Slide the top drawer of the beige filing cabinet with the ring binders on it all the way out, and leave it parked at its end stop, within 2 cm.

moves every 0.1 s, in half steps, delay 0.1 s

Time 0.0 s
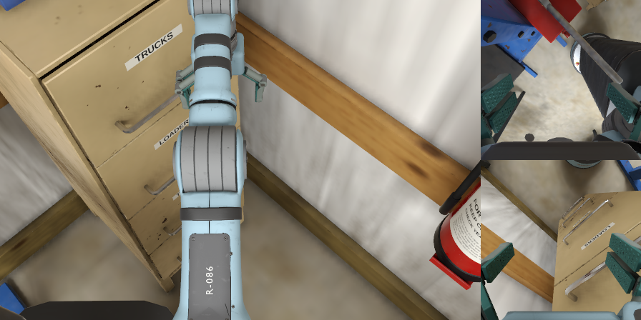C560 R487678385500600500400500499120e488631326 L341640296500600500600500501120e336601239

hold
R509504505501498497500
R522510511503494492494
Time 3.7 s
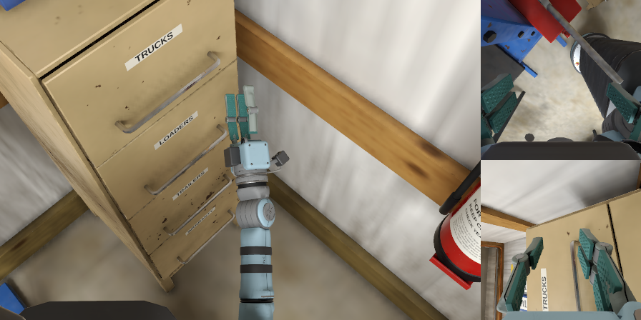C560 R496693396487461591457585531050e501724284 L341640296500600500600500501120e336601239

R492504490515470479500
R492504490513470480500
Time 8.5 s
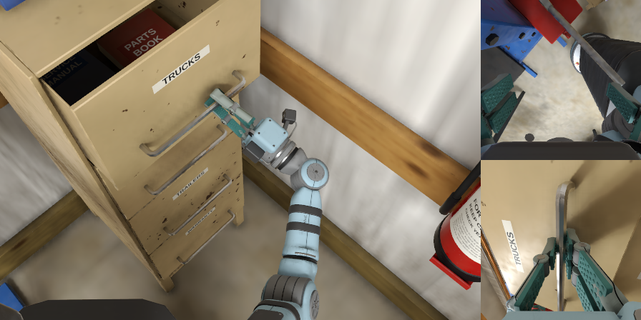C560 R487686389425467557476594524011e517709300 L340640297500600500600500501120e336601239

R581498421
R577498422
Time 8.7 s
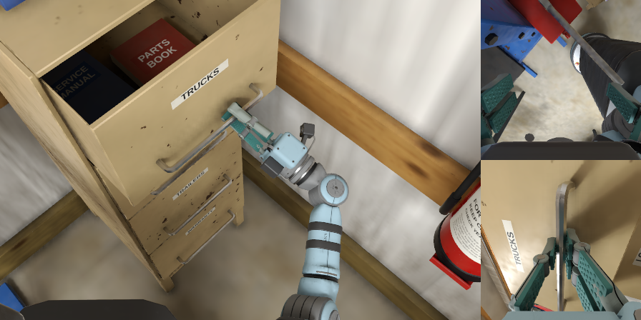C560 R495686381425467557476594524011e525710291 L340640297500600500600500501120e336601239

R579498422
R582498418
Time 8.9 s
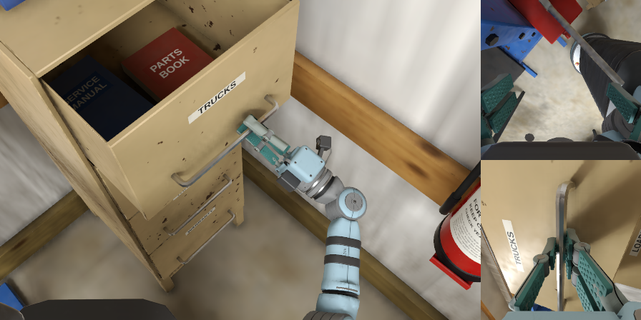C560 R502686374425466556476594524011e532709284 L340640297500600500600500501120e336601239

R584498417
R580498419
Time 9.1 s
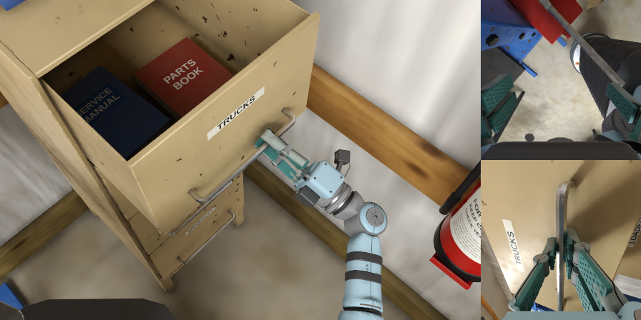C560 R511686366424466556476594524011e540705276 L340640297500600500600500501120e336601239

R579498422
R575498423
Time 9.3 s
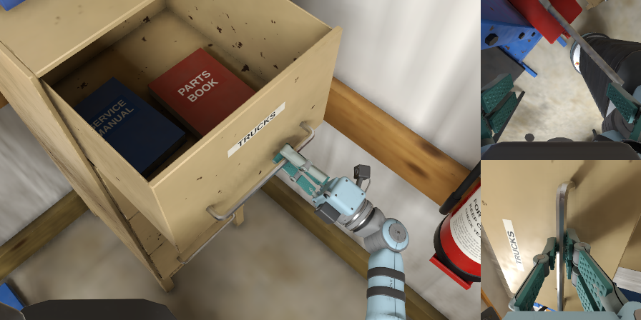C560 R519687358424466556476594524011e546700269 L340640297500600500600500501120e336601239

R572498426
R566498433
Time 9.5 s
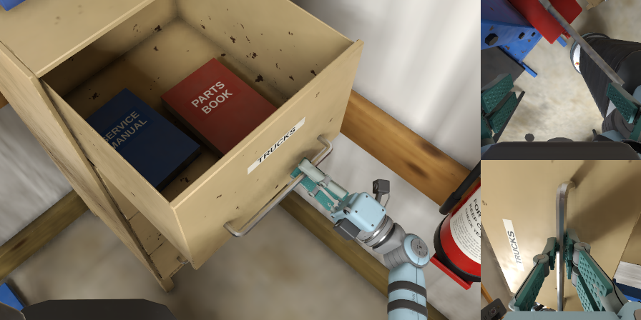C560 R526687350424466556476594524011e551693263 L340640297500600500600500501120e336601239

R553496444
R546496454
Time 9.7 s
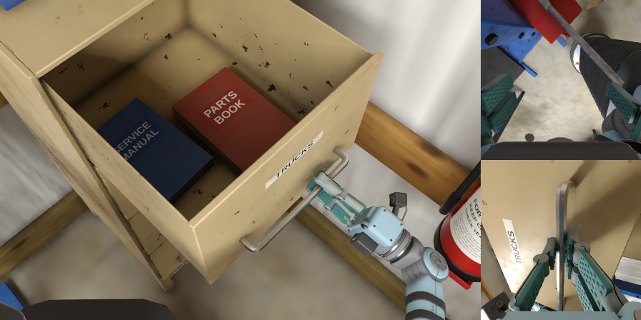C560 R533687344424467556476594524011e555687259 L340640297500600500600500501120e336601239

R537496462
R532496466
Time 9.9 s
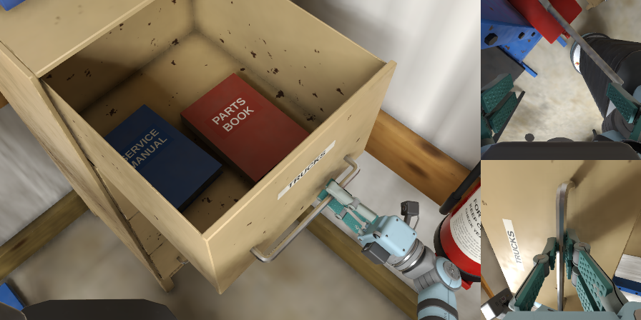C560 R536687340424467556476594524011e557683258 L341640297500600500600500501120e336601239

R528496472
R524496473
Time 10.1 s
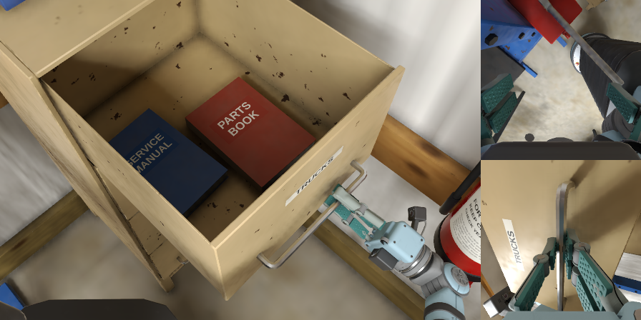C560 R539687338424467556476594524011e557681257 L340640297500600500600500501120e336601239

R521496477
R518496480
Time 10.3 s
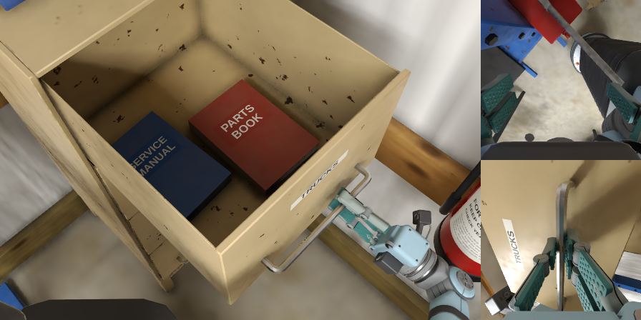C560 R540687336424467556476594524011e558679257 L341640297500600500600500501120e336601239

R515496483
hold
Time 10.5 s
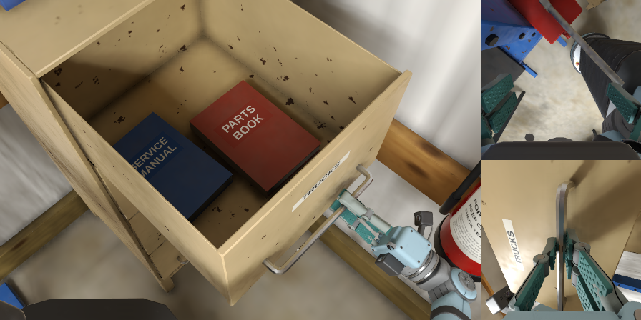C560 R541687336424467556477594523011e558678257 L340640297500600500600500501120e336601239

hold
hold
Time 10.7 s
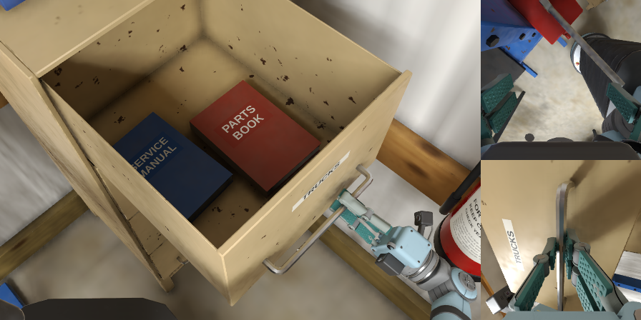C560 R541687336424467556477594523011e558678257 L340640297500600500600500501120e336601239

R515496483501500502523
hold
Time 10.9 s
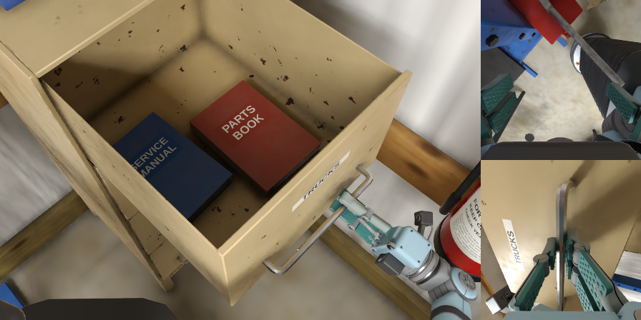C560 R541687336424467556477594523011e558678257 L340640297500600500600500501120e336601239

hold
hold
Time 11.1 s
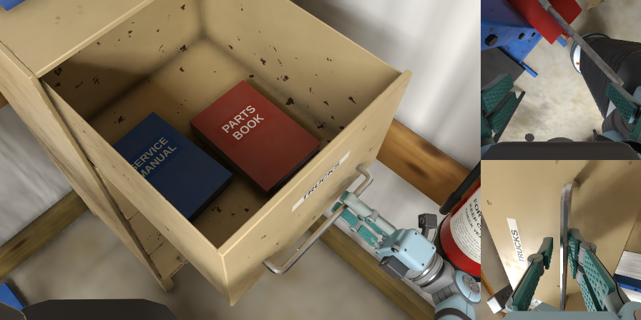C560 R543686334424467556476594524029e559677256 L341640297500600500600500500120e336601239

hold
hold
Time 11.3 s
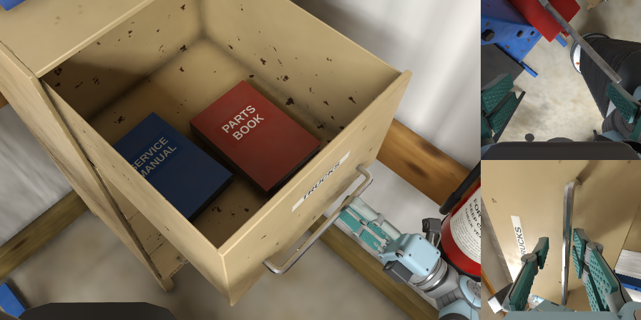C560 R543686333424466556476594524034e559677256 L342640295499600500600501500120e336601239

R500504500500498500522
R514512481
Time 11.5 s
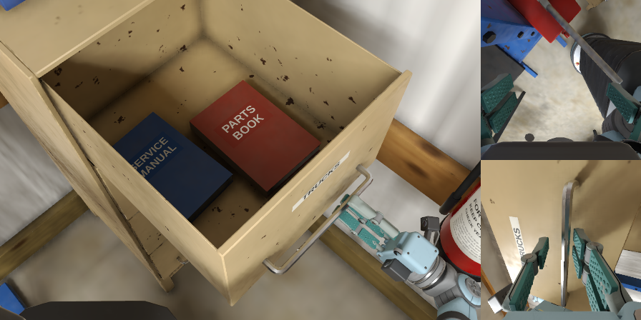C560 R543686334424467556476594524034e558677256 L341640296500600500600500501120e336601239

R526518464501500502539
R533522453
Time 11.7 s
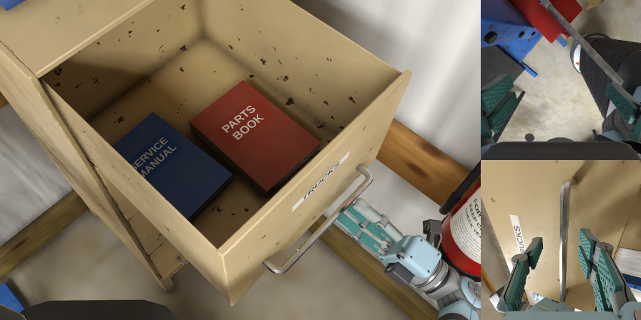C560 R545688331424466556476594524061e558679256 L341640296500600500600500501120e336601239

R529520454502500499514
R517516467
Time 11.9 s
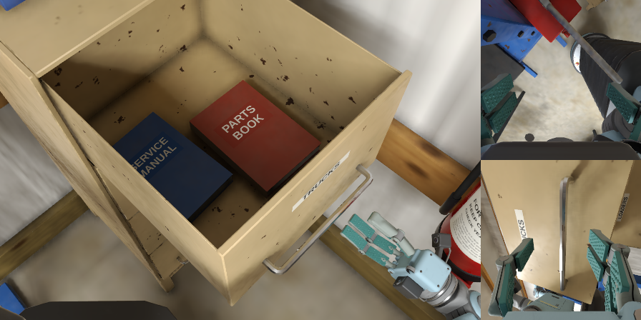C560 R549690326424466556476594524078e558680255 L341640296500600500600500501120e336601239

R506510483
hold
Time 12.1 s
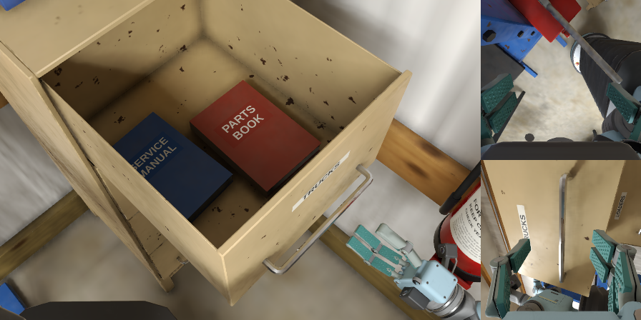C560 R550692323424466556476594524084e557681254 L341640296500600500600500501120e336601239

R499498498
hold
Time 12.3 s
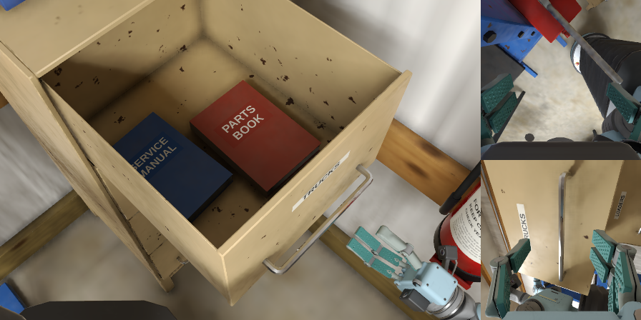C560 R550692323424466556476594524084e557681254 L341640296500600500600500501120e336601239

hold
R500500500
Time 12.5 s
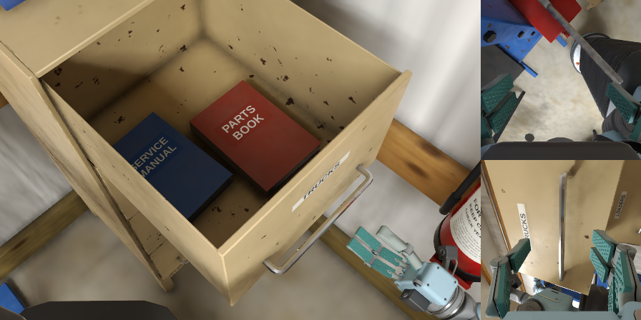C560 R550692323424466556476594524084e557681254 L341640296500600500600500501120e336601239

hold
hold
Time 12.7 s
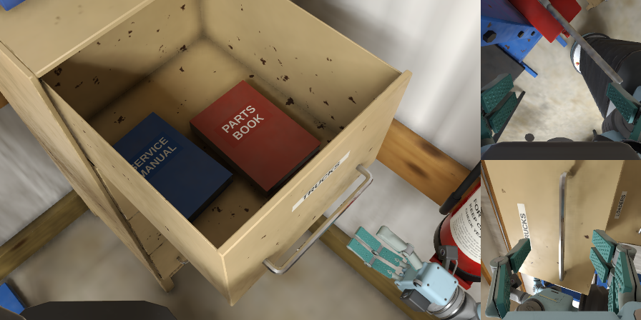C560 R550692323424466556476594524084e557681254 L341640296500600500600500501120e336601239

hold
hold
